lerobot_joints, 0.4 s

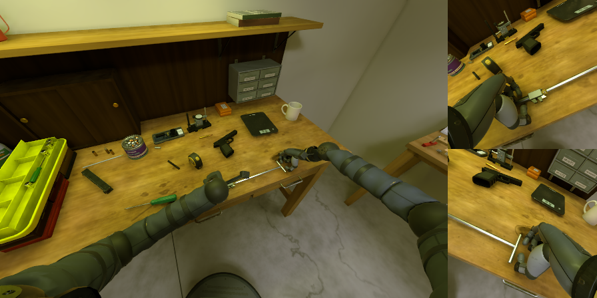R joints 53 46 -67 68 92 -41 -14, 623 -259 -4, -11 24 -96, 90 43 0, 10, tips 17 29 106, 17 65 108, 6 44 74, -10 40 66, -21 39 60. L joints 25 16 -56 109 -6 -93 86, 483 30 8, 10 -21 -97, -90 -44 0, 13, tips 17 -27 106, 17 -67 108, 7 -43 74, -10 -40 66, -21 -39 60. Torso joints 802. Head 3 46. Camera 129 4 614, 69 4 -72, 5 -100 0
{"right_j1.pos": 53.0, "right_j2.pos": 45.6, "right_j3.pos": -67.5, "right_j4.pos": 67.8, "right_j5.pos": 92.5, "right_j6.pos": -41.5, "right_j7.pos": -13.6, "right_grip.pos": 11, "right_thumb_x.pos": 17.1, "right_thumb_y.pos": 29.2, "right_thumb_z.pos": 106.2, "right_index_x.pos": 17.4, "right_index_y.pos": 65.1, "right_index_z.pos": 107.9, "right_middle_x.pos": 6.4, "right_middle_y.pos": 43.6, "right_middle_z.pos": 74.1, "right_ring_x.pos": -9.7, "right_ring_y.pos": 40.4, "right_ring_z.pos": 65.8, "right_little_x.pos": -21.1, "right_little_y.pos": 39.4, "right_little_z.pos": 59.8, "left_j1.pos": 24.7, "left_j2.pos": 15.8, "left_j3.pos": -55.7, "left_j4.pos": 108.8, "left_j5.pos": -5.7, "left_j6.pos": -92.7, "left_j7.pos": 85.9, "left_grip.pos": 13, "left_thumb_x.pos": 17.0, "left_thumb_y.pos": -27.0, "left_thumb_z.pos": 106.0, "left_index_x.pos": 17.3, "left_index_y.pos": -66.6, "left_index_z.pos": 107.6, "left_middle_x.pos": 6.6, "left_middle_y.pos": -43.2, "left_middle_z.pos": 74.4, "left_ring_x.pos": -9.7, "left_ring_y.pos": -40.0, "left_ring_z.pos": 65.8, "left_little_x.pos": -21.0, "left_little_y.pos": -38.8, "left_little_z.pos": 59.7, "t1.pos": 801.9, "pan.pos": 3.1, "tilt.pos": 46.1}

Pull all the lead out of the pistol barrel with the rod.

{"right_j1.pos": 52.6, "right_j2.pos": 45.5, "right_j3.pos": -67.7, "right_j4.pos": 68.0, "right_j5.pos": 92.2, "right_j6.pos": -41.0, "right_j7.pos": -13.4, "right_grip.pos": 12, "right_thumb_x.pos": 16.8, "right_thumb_y.pos": 28.4, "right_thumb_z.pos": 107.5, "right_index_x.pos": 17.0, "right_index_y.pos": 65.2, "right_index_z.pos": 108.2, "right_middle_x.pos": 5.7, "right_middle_y.pos": 43.1, "right_middle_z.pos": 73.8, "right_ring_x.pos": -10.5, "right_ring_y.pos": 40.5, "right_ring_z.pos": 65.5, "right_little_x.pos": -21.7, "right_little_y.pos": 39.5, "right_little_z.pos": 59.4, "left_j1.pos": 23.8, "left_j2.pos": 16.0, "left_j3.pos": -56.0, "left_j4.pos": 107.1, "left_j5.pos": -6.1, "left_j6.pos": -89.9, "left_j7.pos": 86.4, "left_grip.pos": 6, "left_thumb_x.pos": 18.0, "left_thumb_y.pos": -30.5, "left_thumb_z.pos": 106.5, "left_index_x.pos": 18.6, "left_index_y.pos": -58.7, "left_index_z.pos": 107.8, "left_middle_x.pos": 6.6, "left_middle_y.pos": -43.3, "left_middle_z.pos": 73.7, "left_ring_x.pos": -9.8, "left_ring_y.pos": -40.2, "left_ring_z.pos": 65.1, "left_little_x.pos": -21.6, "left_little_y.pos": -38.7, "left_little_z.pos": 59.7, "t1.pos": 801.6, "pan.pos": 3.1, "tilt.pos": 46.1}
